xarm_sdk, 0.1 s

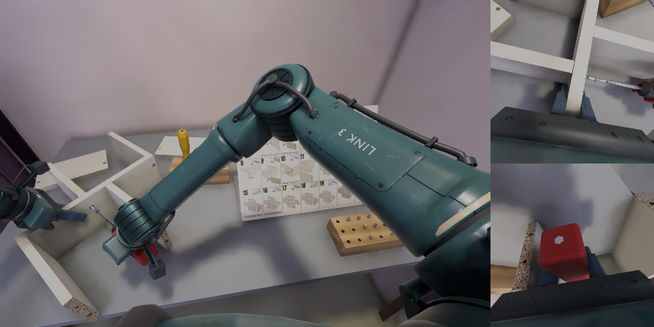R 465 113 76, 42 31 -85, -54 84 3, 42. L 599 241 82, 28 -43 -86, -84 -54 0, 18. Base. Head -22 42. Camera 108 -31 581, 69 -28 -67, -37 -93 0
right.set_servo_cartesian([464.7, 113.1, 75.9, 177.9, 31.3, -148.1])
right.set_gripper_position(323)
left.set_servo_cartesian([599.4, 241.3, 82.5, -179.9, -31.1, -57.3])
left.set_gripper_position(138)
base.move(0.0, 0.0, 0.0)
head.move(-21.9, 42.0)

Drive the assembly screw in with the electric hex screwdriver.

right.set_servo_cartesian([469.0, 115.6, 77.9, 177.5, 31.5, -148.3])
right.set_gripper_position(247)
left.set_servo_cartesian([594.1, 236.3, 82.4, -180.4, -31.3, -58.6])
left.set_gripper_position(0)
base.move(0.0, -0.1, 0.0)
